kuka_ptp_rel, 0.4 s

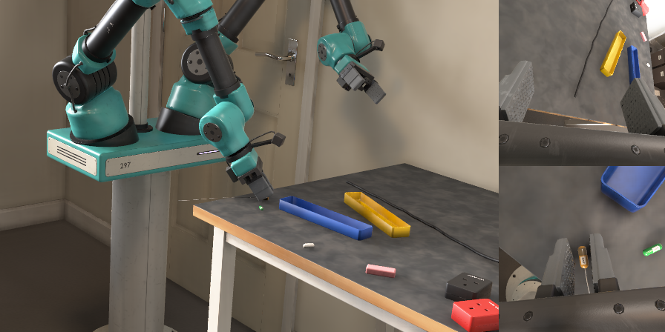R joints -14 46 121 -3 -13 147, 590 -67 22, 42 42 -81, 71 -70 0, 20. L joints 26 13 128 126 32 40, 534 340 224, 88 -20 -42, 0 -91 42, 94. Camera 1926 -1364 616, -70 65 -28, 66 74 7

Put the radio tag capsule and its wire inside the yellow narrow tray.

R: PTP_REL {A1 0.01, A2 0.02, A3 -0.03, A4 -0.06, A5 -0.03, A6 0.05}
R: GRIP(8.6)
